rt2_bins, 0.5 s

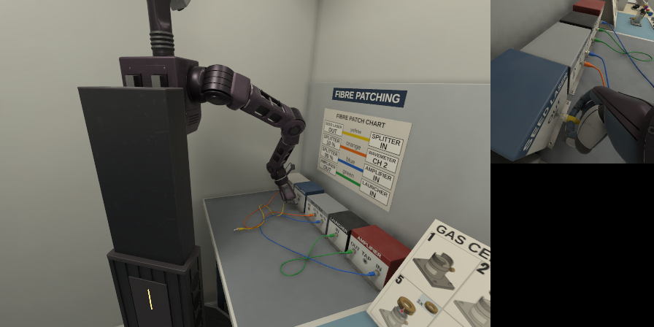R 387 -417 40, 49 -26 -83, -82 -45 -35, 1, tips 14 28 90, 16 47 92, 6 37 55, -9 36 48, -18 35 44. Base. Camera -603 -404 576, 92 21 -34, 23 -97 1

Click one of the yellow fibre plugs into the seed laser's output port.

0 131 124 128 128 128 128 255 132 146 114 132 112 112 128 129 127 128 129 129 128 128 128 128 128 128
